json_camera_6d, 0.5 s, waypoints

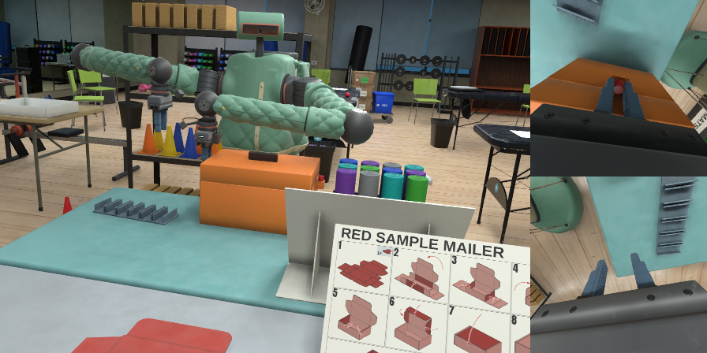R -386 -181 1730, -5 96 27, -22 26 -94, 40. L -204 -44 1626, -5 96 27, 23 -25 94, 16. Camera 586, 5 -96 -27
{"right": {"position": [-0.386, -0.181, 1.730], "rotation": [0.975, 0.102, -0.196, -0.217, 0.258, -0.942], "gripper": 0.040}, "left": {"position": [-0.204, -0.044, 1.626], "rotation": [-0.973, -0.109, 0.204, 0.226, -0.251, 0.941], "gripper": 0.016}}

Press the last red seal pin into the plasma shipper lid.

{"right": {"position": [-0.386, -0.180, 1.729], "rotation": [0.978, 0.100, -0.183, -0.203, 0.258, -0.945], "gripper": 0.040}, "left": {"position": [-0.202, -0.043, 1.625], "rotation": [-0.975, -0.105, 0.195, 0.216, -0.257, 0.942], "gripper": 0.028}}
